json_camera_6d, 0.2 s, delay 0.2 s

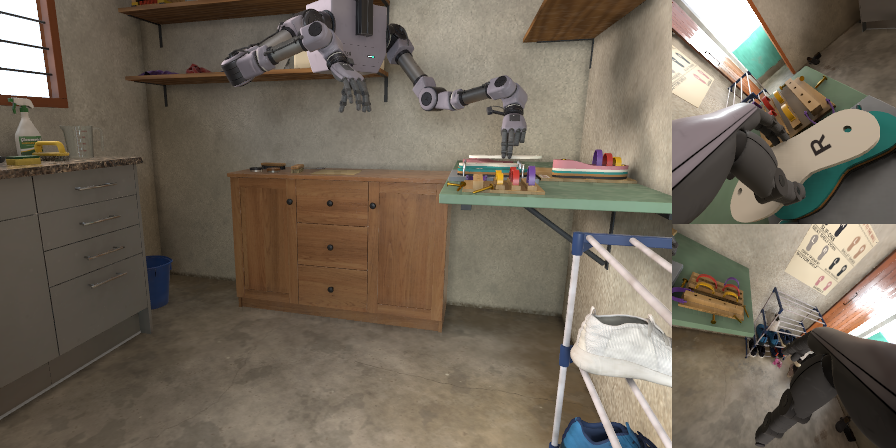R 54 -354 1355, 0 98 22, 61 17 -77, 96, tips 15 -12 123, 26 105 124, 5 106 125, -16 106 122, -40 102 103. L 584 -241 1518, 0 98 21, 32 -19 93, 62, tips 15 -6 125, 24 -82 126, 5 -86 125, -12 -42 56, -28 -39 51. Base. Camera 1049, 0 -98 -22
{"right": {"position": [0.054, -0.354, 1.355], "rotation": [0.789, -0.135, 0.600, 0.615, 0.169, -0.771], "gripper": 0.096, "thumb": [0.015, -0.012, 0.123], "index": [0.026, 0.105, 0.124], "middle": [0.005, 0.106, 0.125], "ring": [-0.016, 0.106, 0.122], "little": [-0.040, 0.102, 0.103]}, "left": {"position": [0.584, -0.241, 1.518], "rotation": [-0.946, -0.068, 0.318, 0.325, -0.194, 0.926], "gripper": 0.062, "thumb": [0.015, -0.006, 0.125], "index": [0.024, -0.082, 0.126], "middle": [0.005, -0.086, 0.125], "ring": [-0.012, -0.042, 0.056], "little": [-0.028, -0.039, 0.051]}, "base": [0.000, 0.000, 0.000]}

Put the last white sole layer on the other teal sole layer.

{"right": {"position": [0.053, -0.355, 1.355], "rotation": [0.789, -0.136, 0.599, 0.614, 0.167, -0.771], "gripper": 0.096, "thumb": [0.015, -0.012, 0.123], "index": [0.026, 0.105, 0.124], "middle": [0.005, 0.106, 0.125], "ring": [-0.016, 0.106, 0.122], "little": [-0.040, 0.102, 0.103]}, "left": {"position": [0.583, -0.241, 1.518], "rotation": [-0.946, -0.069, 0.318, 0.326, -0.195, 0.925], "gripper": 0.048, "thumb": [0.016, -0.024, 0.123], "index": [0.023, -0.074, 0.125], "middle": [0.005, -0.077, 0.124], "ring": [-0.012, -0.042, 0.056], "little": [-0.027, -0.039, 0.051]}, "base": [-0.014, -0.065, 0.083]}
